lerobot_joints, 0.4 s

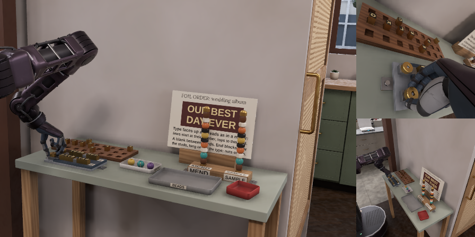R joints 104 1 -132 123 -118 81 -21, 391 -5 31, 0 1 -100, 86 -50 -1, 16, tips 11 25 104, 20 53 105, 5 54 105, -8 33 51, -17 33 46. Torso joints 641. Base. Camera -551 -1042 462, 84 49 -21, 51 -86 5
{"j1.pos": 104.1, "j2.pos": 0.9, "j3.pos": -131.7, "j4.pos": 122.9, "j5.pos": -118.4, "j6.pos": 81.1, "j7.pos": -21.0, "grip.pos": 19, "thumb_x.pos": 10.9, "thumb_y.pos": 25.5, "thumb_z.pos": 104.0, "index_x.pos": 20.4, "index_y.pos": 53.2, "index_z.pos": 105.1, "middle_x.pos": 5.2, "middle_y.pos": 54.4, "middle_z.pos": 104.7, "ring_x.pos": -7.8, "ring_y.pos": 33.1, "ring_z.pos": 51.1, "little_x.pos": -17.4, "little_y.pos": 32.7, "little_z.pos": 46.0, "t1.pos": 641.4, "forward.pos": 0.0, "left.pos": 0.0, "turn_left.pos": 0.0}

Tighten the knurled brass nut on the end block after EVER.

{"j1.pos": 104.7, "j2.pos": -8.0, "j3.pos": -132.4, "j4.pos": 98.5, "j5.pos": -75.3, "j6.pos": 81.9, "j7.pos": 3.0, "grip.pos": 2, "thumb_x.pos": 14.9, "thumb_y.pos": 38.0, "thumb_z.pos": 100.2, "index_x.pos": 18.4, "index_y.pos": 45.4, "index_z.pos": 103.3, "middle_x.pos": 5.2, "middle_y.pos": 49.2, "middle_z.pos": 102.7, "ring_x.pos": -7.8, "ring_y.pos": 34.0, "ring_z.pos": 48.4, "little_x.pos": -17.5, "little_y.pos": 33.8, "little_z.pos": 43.4, "t1.pos": 641.5, "forward.pos": 0.0, "left.pos": 0.0, "turn_left.pos": 0.0}
